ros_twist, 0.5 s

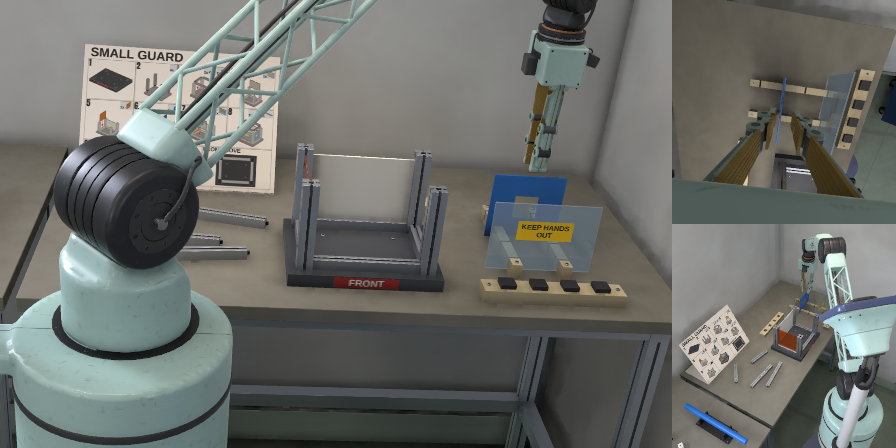R 636 -745 193, 0 1 -100, -100 0 0, 30. Base. Camera -1125 -116 888, 89 -12 -44, -9 -99 9

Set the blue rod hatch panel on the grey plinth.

twist: {linear: {x: 0.016, y: 0.000, z: -0.018}, angular: {x: 0.00, y: 0.00, z: 0.00}}
gripper: {position: 0.024}
cmd_vel: {linear: {x: 0.000, y: 0.000}, angular: {z: 0.000}}
